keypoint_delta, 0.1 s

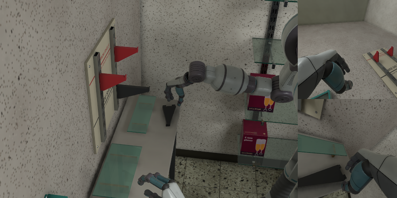R 130 1202 1754, -1 100 3, -69 -3 72, 44, tips 22 26 153, 30 90 155, 6 90 154. L -9 954 902, -75 25 61, 19 97 -16, 31, tips 22 -32 153, 30 -83 155, 6 -84 154. Base. Camera 1256, 0 56 83, 100 0 0

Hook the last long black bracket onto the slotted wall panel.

R498499499505500496497501501t500500500i500501500m500501500 L500500500500504499499495501t500500500i500500500m500500500 B500500500
